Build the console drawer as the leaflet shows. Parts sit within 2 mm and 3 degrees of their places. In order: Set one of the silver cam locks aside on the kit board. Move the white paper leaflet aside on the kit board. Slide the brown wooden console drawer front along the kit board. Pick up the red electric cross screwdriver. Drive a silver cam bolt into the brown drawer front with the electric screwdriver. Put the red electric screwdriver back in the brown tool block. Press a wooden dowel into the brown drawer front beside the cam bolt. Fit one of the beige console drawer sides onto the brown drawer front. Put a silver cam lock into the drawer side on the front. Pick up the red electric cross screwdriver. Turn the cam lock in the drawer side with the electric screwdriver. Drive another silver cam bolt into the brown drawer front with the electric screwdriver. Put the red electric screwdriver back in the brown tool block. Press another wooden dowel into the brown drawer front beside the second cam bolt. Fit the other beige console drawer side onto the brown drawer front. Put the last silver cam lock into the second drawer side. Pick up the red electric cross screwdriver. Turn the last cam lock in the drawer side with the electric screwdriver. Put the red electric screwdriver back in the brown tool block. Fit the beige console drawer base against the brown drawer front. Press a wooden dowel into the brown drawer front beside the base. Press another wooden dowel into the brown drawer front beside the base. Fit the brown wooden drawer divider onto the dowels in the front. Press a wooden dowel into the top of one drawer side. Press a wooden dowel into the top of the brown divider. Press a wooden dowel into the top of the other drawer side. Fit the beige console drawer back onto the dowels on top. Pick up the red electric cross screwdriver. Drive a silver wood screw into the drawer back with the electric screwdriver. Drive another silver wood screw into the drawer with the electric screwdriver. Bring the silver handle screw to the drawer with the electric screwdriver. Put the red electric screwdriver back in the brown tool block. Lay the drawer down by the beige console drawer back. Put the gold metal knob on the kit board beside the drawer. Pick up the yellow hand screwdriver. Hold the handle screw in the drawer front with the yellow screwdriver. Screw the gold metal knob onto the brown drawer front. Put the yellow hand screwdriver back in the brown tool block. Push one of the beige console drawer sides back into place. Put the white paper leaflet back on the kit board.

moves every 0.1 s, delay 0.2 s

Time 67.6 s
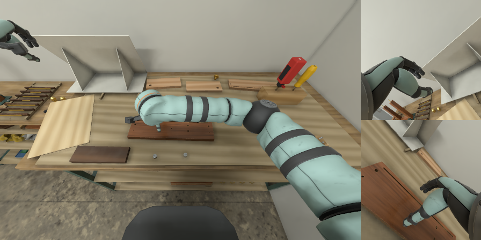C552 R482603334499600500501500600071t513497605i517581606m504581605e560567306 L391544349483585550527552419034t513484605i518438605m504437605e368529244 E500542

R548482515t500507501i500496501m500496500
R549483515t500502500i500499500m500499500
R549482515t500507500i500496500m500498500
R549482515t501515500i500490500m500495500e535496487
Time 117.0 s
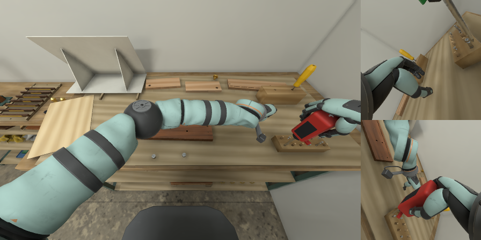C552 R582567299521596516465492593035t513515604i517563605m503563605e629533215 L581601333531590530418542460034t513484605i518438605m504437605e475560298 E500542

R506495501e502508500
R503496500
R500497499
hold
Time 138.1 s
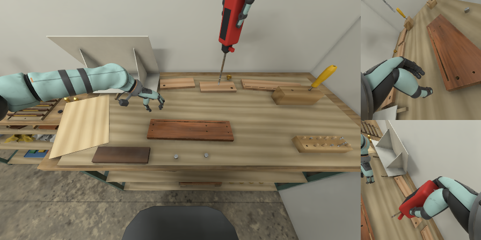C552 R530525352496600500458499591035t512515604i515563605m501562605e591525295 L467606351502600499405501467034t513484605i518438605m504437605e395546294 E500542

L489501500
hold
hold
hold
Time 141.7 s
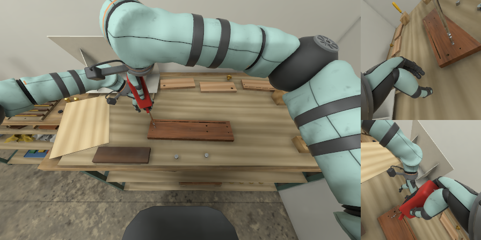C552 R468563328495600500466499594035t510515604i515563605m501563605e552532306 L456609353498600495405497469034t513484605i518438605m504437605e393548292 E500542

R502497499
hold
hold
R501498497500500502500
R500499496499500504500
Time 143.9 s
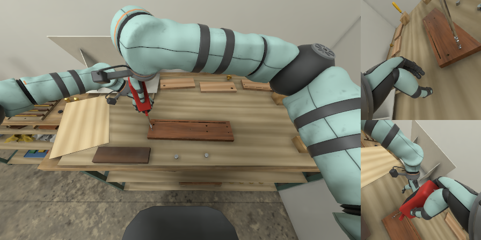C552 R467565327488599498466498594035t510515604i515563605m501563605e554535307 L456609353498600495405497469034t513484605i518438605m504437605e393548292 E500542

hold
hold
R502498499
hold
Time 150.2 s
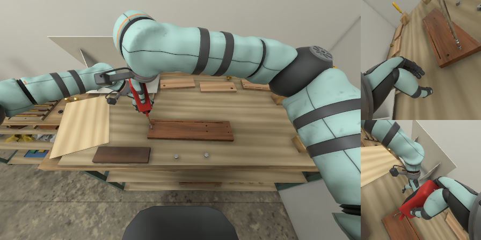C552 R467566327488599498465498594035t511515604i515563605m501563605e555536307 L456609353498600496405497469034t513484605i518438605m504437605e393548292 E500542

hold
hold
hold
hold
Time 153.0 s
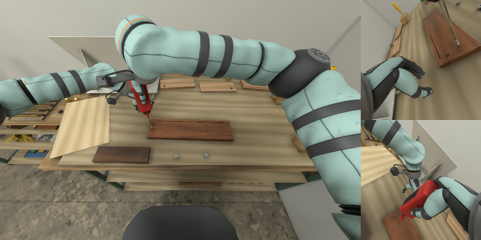C552 R467567328488599498465498594035t509515604i515562605m502563605e555537308 L456609353498600496405497469034t513484605i518438605m504437605e393548293 E500542

hold
R501507500
hold
hold
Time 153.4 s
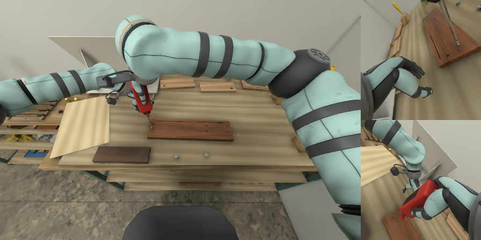C552 R467568328488599498465498594035t508515604i515562605m502563605e555537308 L456609353498600496405497469034t513484605i518438605m504437605e393548293 E500542

hold
hold
R501507499
hold
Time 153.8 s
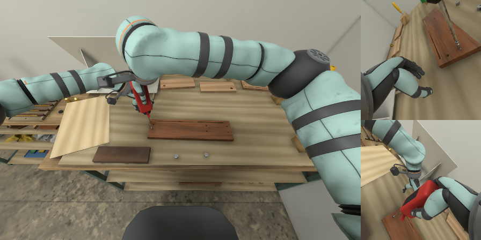C552 R467568328488599498465498594035t508515604i515562605m502564605e555537308 L456609353498600496405497469034t513484605i518438605m504437605e393548293 E500542

R501507500
hold
Rt511545478m502481494
hold
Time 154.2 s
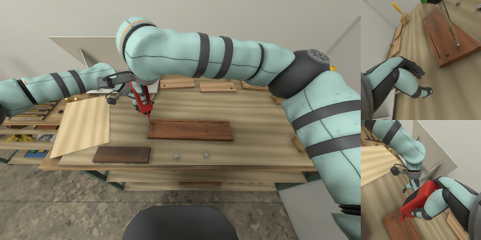C552 R467568328488599498465497594035t507515604i516562605m502564605e555537308 L456609353498600496405497469034t513484605i518438605m504437605e393548293 E500542

R501507500
hold
R501508499
hold
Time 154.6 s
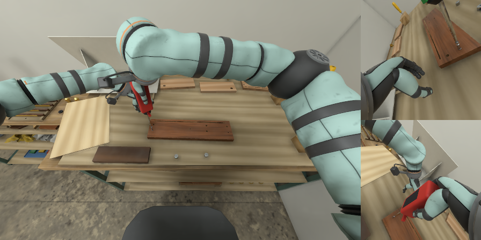C552 R467568328488599498465498593035t504516603i516562605m504565605e555538308 L456609353498600496405497469034t513484605i518438605m504437605e393548293 E500542

R501507500
hold
hold
hold
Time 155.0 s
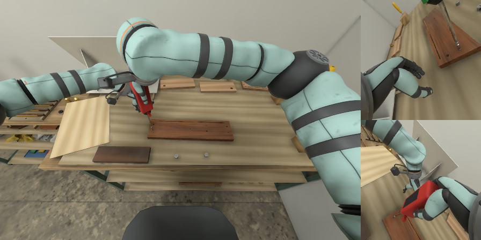C552 R467568328488599498464497593035t503516603i516562605m505565605e555538308 L456609353498600496405497469034t513484605i518438605m504437605e393548293 E500542

hold
R502508500
hold
R501507500
hold
R501508500
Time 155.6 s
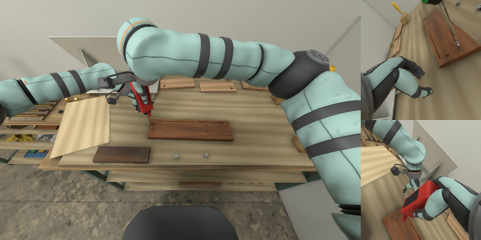C552 R467568328488599498464497593035t503516603i517562605m505565605e555538308 L456609353498600496405497469034t513484605i518438605m504437605e393548293 E500542

hold
hold
R502507500
hold
hold
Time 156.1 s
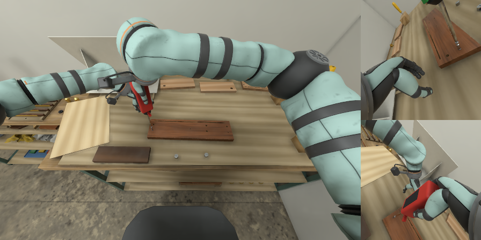C552 R467568328488599498464497593035t503516603i517562605m505565605e555538308 L456609353498600496405497469034t513484605i518438605m504437605e393548293 E500542

hold
hold
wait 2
R501508500
hold
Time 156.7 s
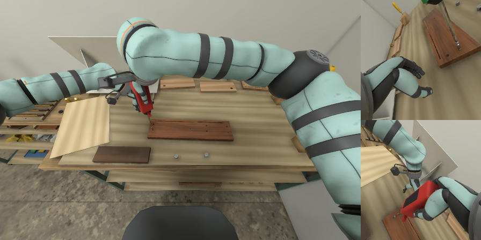C552 R467568328488599498464497593035t503516603i517562605m505565605e555538308 L456609353498600496405497469034t513484605i518438605m504437605e393548293 E500542

hold
hold
hold
hold
R501500500
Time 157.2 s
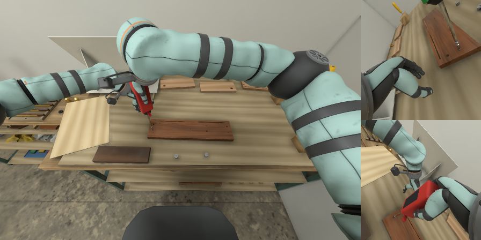C552 R467568328488599498464497593035t502516603i517562605m505565605e555538308 L456609353498600496405497469034t513484605i518438605m504437605e393548293 E500542

R501491500
R501482499
R504475498t510545478
R518474501501502500500
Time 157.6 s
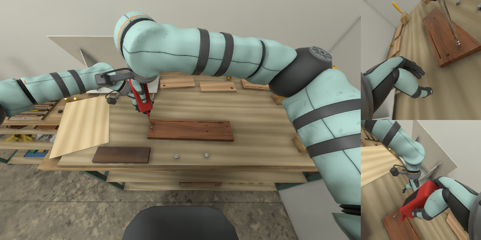C552 R467566327488599497465498594035t507515604i516562605m504564605e555536307 L456609353498600495405497469034t513484605i518438605m504437605e393548292 E500542

R533475505500503500500
R544480508500503500500
R551486511500503500500t507546478m501482494
R553488512500503500500e544506493
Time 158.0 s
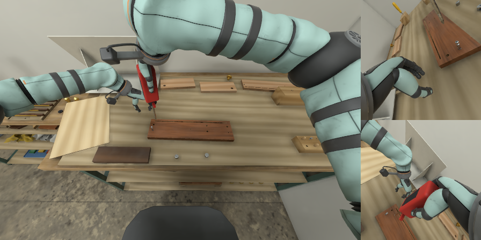C552 R477556329488599498468498595035t508515604i515562605m503564605e561530306 L456609353498600496405497469034t513484605i518438605m504437605e393548292 E500542

R553488511500503500500
R553489511500503499500
R553488510500504499500t508545479
R552488510500504500500
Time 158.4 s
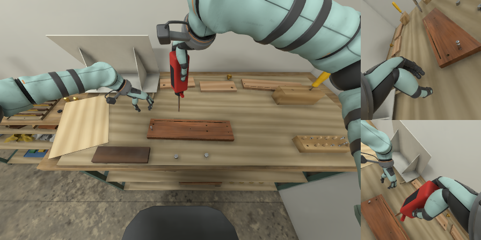C552 R502550335488599499473497596035t505516603i516562605m504564605e584530300 L456609353498600495405497469034t513484605i518438605m504437605e393548291 E500542

R553488511500503500500
R553488511500503499500
R552489511500503499500e526508483
R552490511500503499500e525509482
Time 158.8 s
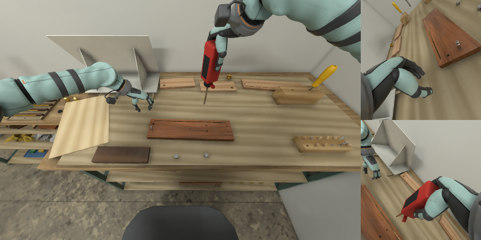C552 R525546340488599500478497598034t501516603i516562605m504565605e600531291 L456609353498600496405497469034t513484605i518438605m504437605e392548292 E500542

R552491511500503499500
R551492510500504500500
R549495510500504500500
R546497510501503499500
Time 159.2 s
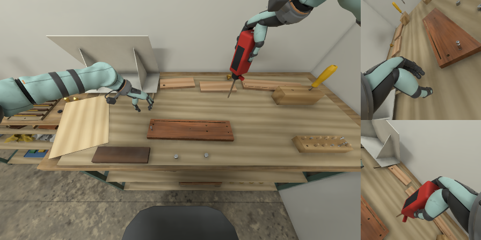C552 R545543345488599500482498598034t501516603i516562605m504565605e608533285 L456609353498600495405497469034t513484605i518438605m504437605e392548292 E500542

R544498509501503499500
R543499508500503500500
R543500508500503500500
R542502508500503499500
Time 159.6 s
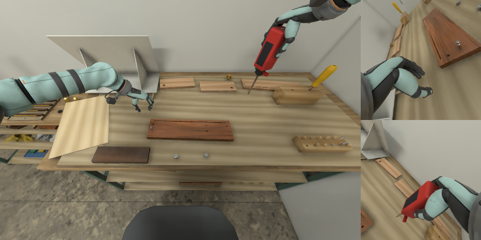C552 R565543350488599501487497599034t501516603i516562605m504565605e616535277 L456609353498600495405497469034t513484605i518438605m504437605e392548292 E500542

R542502509501503499500
R542502509501503499500
R543502508500503499500
R542502508500503500500
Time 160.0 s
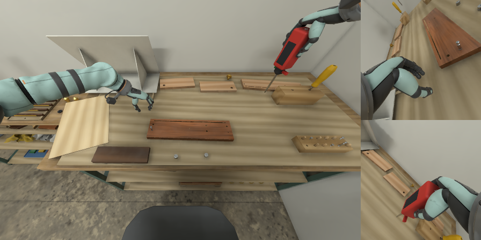C552 R584545354488599502491497600034t501516603i516562605m504565605e620536271 L456609353498600495405497469034t513484605i518438605m504437605e392548292 E500542

R542502508
R542502508501503499500
R542502509
R542502509500503499500
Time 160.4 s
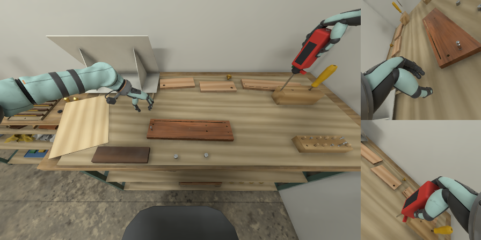C552 R604547358488599502494497600034t501516603i516562605m504565605e621538270 L456609353498600495405497469034t513484605i518438605m504437605e392548292 E500542

R541502508500503499500
R540501508501503499500t513544480m500480493
R538501508501503499500
R530500506
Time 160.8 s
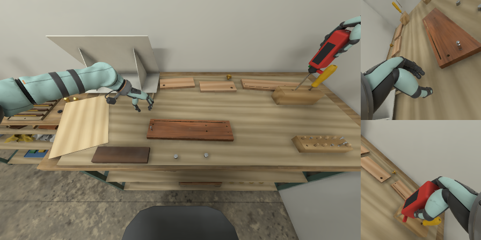C552 R623549363488599503499497600034t501516603i516562605m504565605e619539273 L456609353498600495405496469034t513484605i518438605m504437605e392548292 E500542

R520499504500502499500
R509498502
hold
hold
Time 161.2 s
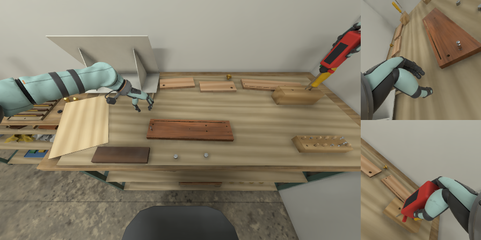C552 R636550366488599503502497600035t502516603i516562605m504565605e613536280 L456609353498600495405496469034t513484605i518438605m504437605e392548292 E500542

hold
hold
hold
R496497497
R494497497 L498499498
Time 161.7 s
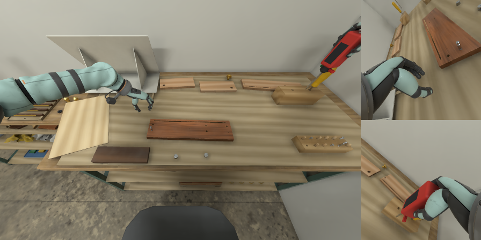C552 R636550366489599503502497600035t502516603i516562605m504565605e613536281 L456609353498600495405496469034t513484605i518438605m504437605e392548292 E500542

R495497497
hold
hold
B501500500
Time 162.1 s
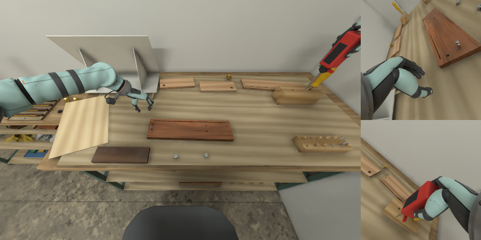C552 R635550366489599503502497600035t502516603i516562605m504565605e614537280 L456609353498600495405496469034t513484605i518438605m504437605e392548292 E500542

B508500500
B521501499
B530501498
R497501506 L498503505 B530500498
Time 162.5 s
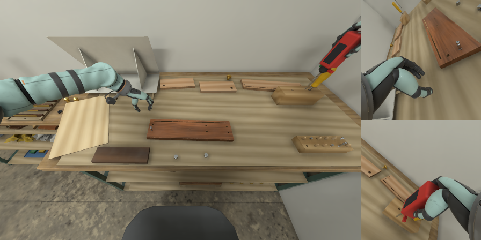C552 R635550366489599504502496600035t502516603i516562605m504565605e613537284 L455608353498600496405497469034t513484605i518438605m504437605e392548295 E500542

B521500499
hold
hold
hold
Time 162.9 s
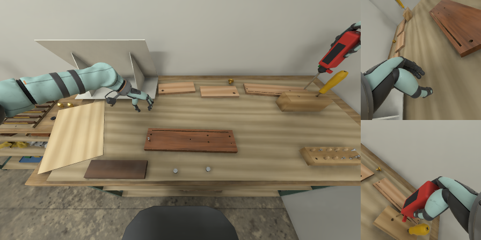C552 R634552366489599502502498600035t502516603i516562605m504565605e613536277 L455610352498600494405496469034t513484605i518438605m504437605e392548288 E500542

hold
hold
hold
hold
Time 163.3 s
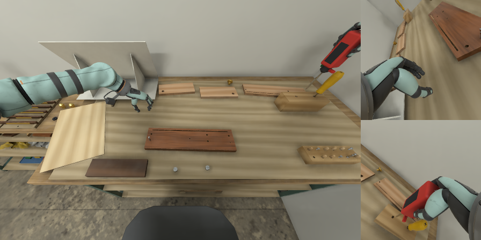C552 R635550366489599504502496600035t502516603i516562605m504565605e613537282 L455609353498600496405497469034t513484605i518438605m504437605e392548294 E500542

hold
hold
hold
R498506498501499500500
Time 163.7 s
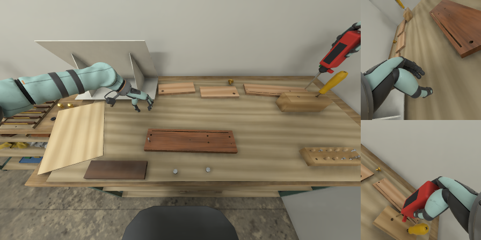C552 R635550366489599503502497600035t502516603i516562605m504565605e614537279 L455609352498600495405496469034t513484605i518438605m504437605e392548291 E500542

R499514498501498500500
R500515497500498500500
R499511497
R498504497
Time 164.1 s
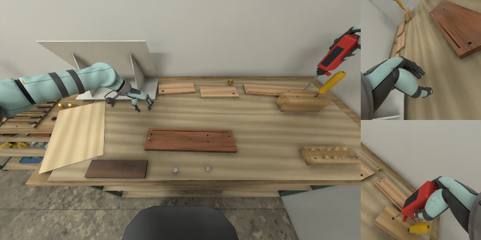C552 R635554366489599504501496600035t502516603i516562605m505565605e616539278 L455609353498600495405496469034t513484605i518438605m504437605e392548292 E500542

R498499497
hold
hold
hold
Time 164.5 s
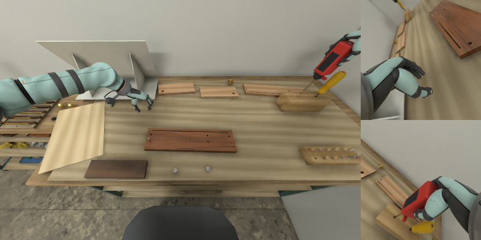C552 R635558365488599504500496600035t502516603i516562605m505565605e617542277 L455609353498600496405496469034t513484605i518438605m504437605e392548292 E500542

hold
R499497498
hold
R499496499
hold
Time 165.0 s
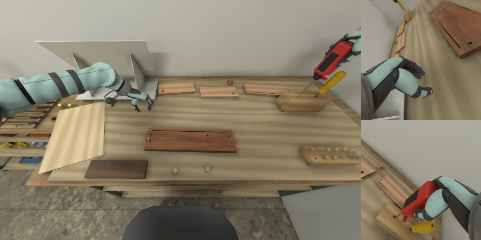C552 R635558365488599504500496600035t502516603i516562605m505565605e617542277 L455609353498600495405496469034t513484605i518438605m504437605e392548291 E500542

R498497498
hold
R497497497
R495497497
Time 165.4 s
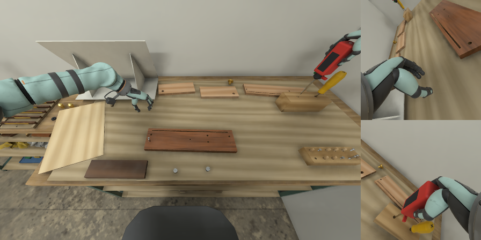C552 R635558365488599504500496600035t502516603i516562605m505565605e616541277 L455609353498600495405496469034t513484605i518438605m504437605e392548291 E500542

R495497497t513544479
hold
hold
hold
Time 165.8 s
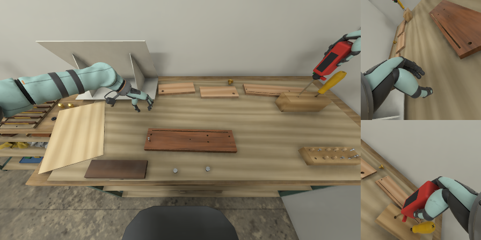C552 R634558365489599504500496600035t502516603i516562605m505565605e617542276 L455609353498600495405496469034t513484605i518438605m504437605e392548292 E500542

R499501498
R499506498
R499508498
R498507498
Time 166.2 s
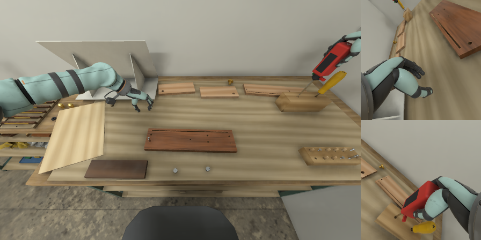C552 R634559365488599504500496600035t502516603i516562605m505565605e617542276 L455609353498600495405496469034t513484605i518438605m504437605e392548291 E500542

R498503498
hold
R498497498
hold
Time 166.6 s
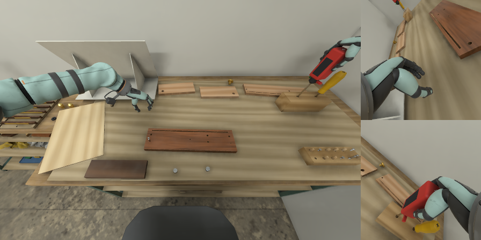C552 R634562365489599504500496600035t502516603i516562605m504565605e618544275 L455609353498600495405496469034t513484605i518438605m504437605e392548292 E500542

R498499498
R499507498
R499515498
R498520498
R498521498
R498518498
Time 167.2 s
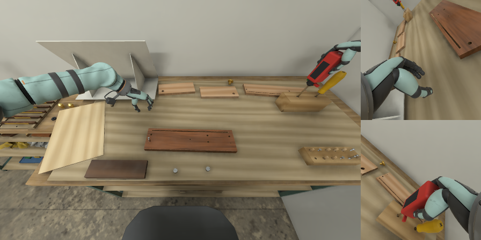C552 R634568365489599504500496600035t502516603i516562605m504565605e620548273 L455609353498600495405496469034t513484605i518438605m504437605e392548292 E500542

R499513497
R498505497
R498500498
hold
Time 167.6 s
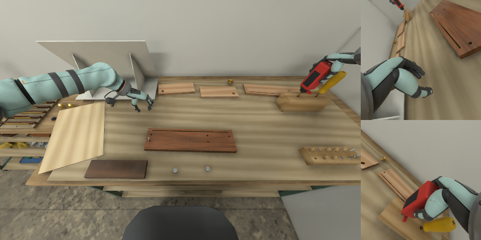C552 R634575365489599504500496600035t502516603i516562605m505565605e621551272 L455609353498600495405496469034t513484605i518438605m504437605e392548291 E500542

hold
R499497498500500500500
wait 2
Rt513544480m499479492
hold
